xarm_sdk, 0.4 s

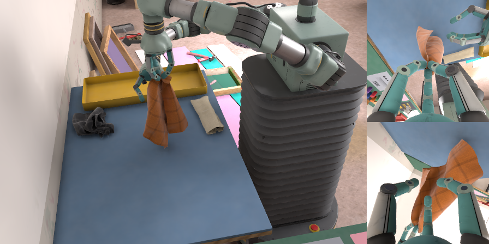R 595 24 194, 18 86 -47, -98 21 0, 44, tips 0 -30 147, 26 15 147, -26 15 147. L 560 131 351, 0 0 -100, 27 -96 0, 3, tips 0 8 147, 8 -6 148, -10 -5 147. Base. Camera 619 1151 961, -10 -78 -62, -98 16 -5
right.set_servo_cartesian([594.6, 24.0, 194.4, 179.7, 61.8, -102.1])
right.set_gripper_position(261)
right.move_thumb(0.0, -30.0, 146.8)
right.move_index(25.7, 14.8, 146.8)
right.move_middle(-25.9, 15.0, 146.8)
left.set_servo_cartesian([559.9, 130.6, 351.1, -179.9, 0.1, 15.5])
left.set_gripper_position(20)
left.move_thumb(0.0, 7.6, 147.0)
left.move_index(8.3, -6.2, 147.8)
left.move_middle(-9.8, -4.9, 146.5)
base.move(0.0, 0.0, 0.0)

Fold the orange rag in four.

right.set_servo_cartesian([597.8, 48.5, 184.0, 180.6, 62.1, -101.8])
right.set_gripper_position(265)
right.move_thumb(0.0, -30.2, 146.9)
right.move_index(26.0, 14.9, 146.9)
right.move_middle(-26.2, 15.1, 146.9)
left.set_servo_cartesian([559.9, 130.8, 351.1, -179.9, 0.1, 15.5])
left.set_gripper_position(53)
left.move_thumb(0.0, -9.5, 137.2)
left.move_index(-13.5, 7.5, 132.0)
left.move_middle(10.7, 6.2, 133.3)
base.move(0.1, 0.0, 0.0)
